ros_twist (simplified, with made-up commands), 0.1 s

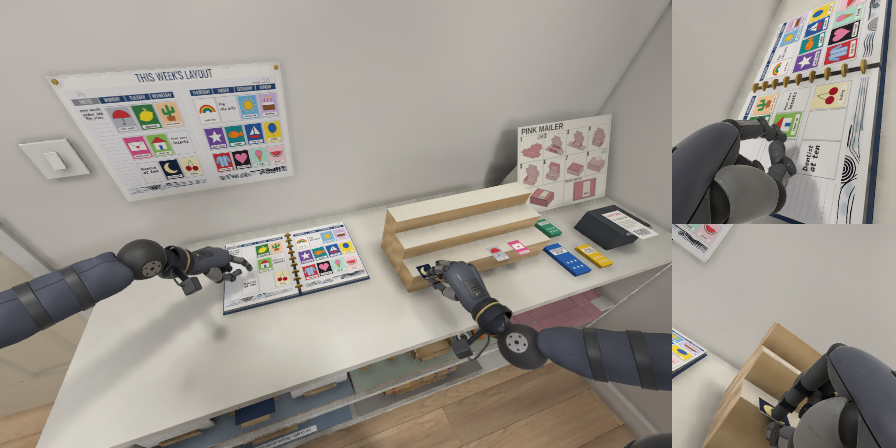R 481 -305 79, 69 16 -71, 70 11 71, 0, tips 15 38 124, 16 55 126, 7 44 74, -10 40 66, -22 39 60. L 564 198 50, 3 -2 -100, -74 67 -3, 0, tips 33 -78 94, 29 -110 121, 6 -41 64, -10 -37 59, -22 -38 54. Base. Head -9 42. Camera 133 -13 605, 73 -11 -67, -15 -99 0

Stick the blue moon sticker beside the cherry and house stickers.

right_twist: {linear: {x: -0.002, y: 0.002, z: 0.018}, angular: {x: 0.00, y: 0.00, z: 0.00}}
right_gripper: {position: 0.000}
right_thumb: {thumb_x: 0.000, thumb_y: 0.010, thumb_z: 0.000}
right_index: {index_x: -0.006, index_y: 0.038, index_z: -0.008}
right_middle: {middle_x: 0.000, middle_y: 0.000, middle_z: 0.000}
right_ring: {ring_x: 0.000, ring_y: 0.000, ring_z: 0.000}
right_little: {little_x: 0.000, little_y: 0.000, little_z: 0.000}
left_twist: {linear: {x: 0.000, y: 0.000, z: 0.000}, angular: {x: 0.00, y: 0.00, z: 0.00}}
left_gripper: {position: 0.000}
left_thumb: {thumb_x: 0.000, thumb_y: 0.000, thumb_z: 0.000}
left_index: {index_x: 0.000, index_y: 0.000, index_z: 0.000}
left_middle: {middle_x: 0.000, middle_y: 0.000, middle_z: 0.000}
left_ring: {ring_x: 0.000, ring_y: 0.000, ring_z: 0.000}
left_little: {little_x: 0.000, little_y: 0.000, little_z: 0.000}
cmd_vel: {linear: {x: 0.000, y: 0.000}, angular: {z: 0.00}}
head: {pan: 0.00, tilt: 0.00}
